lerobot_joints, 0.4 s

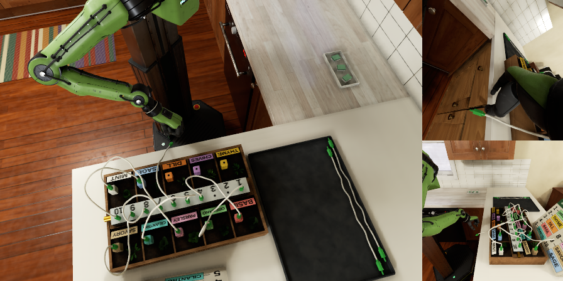R joints -55 53 132 -36 21, 243 -291 952, 12 -24 -96, 88 48 -1, 16, tips 15 25 124, 15 68 126, 7 44 74, -10 40 66. Torso joints 873. Base. Camera 682 -589 1934, -28 33 -90, 80 60 -2
{"j1.pos": -55.1, "j2.pos": 53.3, "j3.pos": 132.4, "j4.pos": -35.8, "j5.pos": 21.3, "grip.pos": 16, "thumb_x.pos": 15.0, "thumb_y.pos": 25.1, "thumb_z.pos": 124.3, "index_x.pos": 15.5, "index_y.pos": 68.1, "index_z.pos": 125.6, "middle_x.pos": 6.7, "middle_y.pos": 43.5, "middle_z.pos": 73.7, "ring_x.pos": -9.9, "ring_y.pos": 40.3, "ring_z.pos": 65.8, "t1.pos": 872.7, "forward.pos": 0.0, "left.pos": 0.0, "turn_left.pos": 0.0}

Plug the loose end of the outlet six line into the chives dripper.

{"j1.pos": -56.7, "j2.pos": 53.2, "j3.pos": 126.2, "j4.pos": -28.9, "j5.pos": 20.9, "grip.pos": 16, "thumb_x.pos": 15.0, "thumb_y.pos": 24.9, "thumb_z.pos": 124.2, "index_x.pos": 15.5, "index_y.pos": 67.8, "index_z.pos": 125.5, "middle_x.pos": 6.6, "middle_y.pos": 43.6, "middle_z.pos": 73.6, "ring_x.pos": -9.9, "ring_y.pos": 40.1, "ring_z.pos": 65.9, "t1.pos": 872.7, "forward.pos": 0.0, "left.pos": 0.0, "turn_left.pos": 0.0}
